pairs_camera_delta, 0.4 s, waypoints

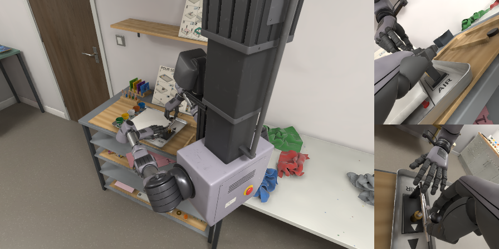R -96 -40 1517, -3 79 62, -90 25 -36, 14, tips 15 33 124, 22 62 125, 5 61 125, -12 43 56, -28 40 51. L -205 107 1475, 34 54 77, -74 66 -14, 29, tips 56 -104 74, 30 -143 97, 5 -153 102, -20 -145 98, -44 -122 85. Base. Camera 1019, 2 -79 -61

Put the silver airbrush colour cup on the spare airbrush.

R: position x=+0 y=+3 z=+3 rotation rx=-0.5 ry=+0.1 rz=+0.2 grip=-13 thumb thumb_x=+1 thumb_y=+12 thumb_z=-3 index index_x=+0 index_y=-6 index_z=-2 middle middle_x=+0 middle_y=-5 middle_z=-2 ring ring_x=+0 ring_y=+0 ring_z=+0 little little_x=+0 little_y=+0 little_z=+0 | L: position x=-1 y=+12 z=+3 rotation rx=-2.6 ry=-2.0 rz=+0.5 grip=-15 thumb thumb_x=+0 thumb_y=+0 thumb_z=+0 index index_x=+0 index_y=+0 index_z=+0 middle middle_x=+0 middle_y=+29 middle_z=+22 ring ring_x=+0 ring_y=+0 ring_z=+0 little little_x=+0 little_y=+0 little_z=+0 | base forward=+1 left=+0 turn_left=+0.0
